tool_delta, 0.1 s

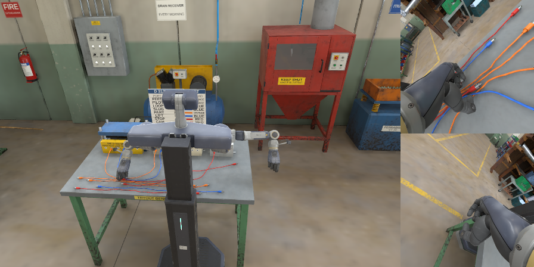R 472 1155 1442, 2 100 0, -10 0 -100, 9, tips 17 30 106, 18 64 107, 6 43 74, -10 40 66, -22 39 59. L -578 1208 1464, -3 100 1, 29 0 96, 29, tips 16 -16 108, 16 -76 108, 6 -44 74, -10 -41 66, -21 -39 60. Base. Camera 1232, -2 51 86, 100 3 0

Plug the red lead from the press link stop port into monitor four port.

R500500500500500500501t499501500i500499500m500500500r500500500l500500500 L499500492500500500485t502490499i501509500m500500500r500501500l500500500 B500500500
